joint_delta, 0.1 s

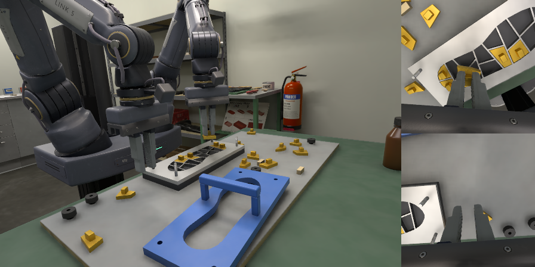R joints -1 27 6 105 -28 54 24, 444 -196 88, 0 1 -100, 1 -100 -1, 17. L joints -22 34 7 102 -26 56 8, 421 43 99, 0 0 -100, -61 -79 0, 9. Torso joints 431. Base. Camera 831 -477 266, -62 74 -25, 77 63 -6

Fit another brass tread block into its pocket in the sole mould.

R585508481461502492392500 L414592471413529504768491 B500500500
